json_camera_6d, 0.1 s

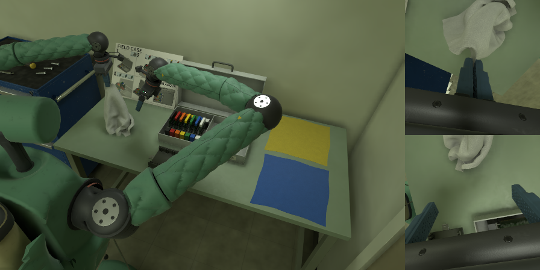R -270 -157 1293, -42 56 71, 33 -64 70, 110. L -459 -249 1345, -3 73 68, -6 68 -73, 2. Base. Camera 1835, 3 -73 -68
{"right": {"position": [-0.270, -0.157, 1.293], "rotation": [-0.845, -0.528, -0.086, 0.326, -0.636, 0.700], "gripper": 0.110}, "left": {"position": [-0.459, -0.249, 1.345], "rotation": [0.998, 0.063, -0.019, -0.057, 0.680, -0.731], "gripper": 0.002}, "base": [0.000, 0.000, 0.000]}

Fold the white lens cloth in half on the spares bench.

{"right": {"position": [-0.271, -0.157, 1.292], "rotation": [-0.814, -0.565, -0.134, 0.326, -0.635, 0.700], "gripper": 0.110}, "left": {"position": [-0.458, -0.271, 1.318], "rotation": [0.997, 0.075, -0.032, -0.074, 0.678, -0.732], "gripper": 0.005}, "base": [0.000, 0.000, 0.000]}
